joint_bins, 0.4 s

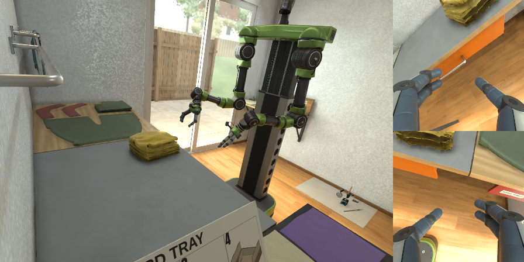R joints 29 -10 114 43 -100 42, 477 -317 897, 60 -5 -80, 20 -96 20, 60, tips 0 -39 146, 12 38 147, -12 38 147. L joints -22 -15 112 22 -67 48, 490 52 882, 81 -7 -59, -45 -71 -54, 60, tips 0 39 145, 12 -38 147, -12 -38 147. Torso joints 678. Base. Camera 1382 752 1382, -64 -67 -36, -75 65 12

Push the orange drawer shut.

done
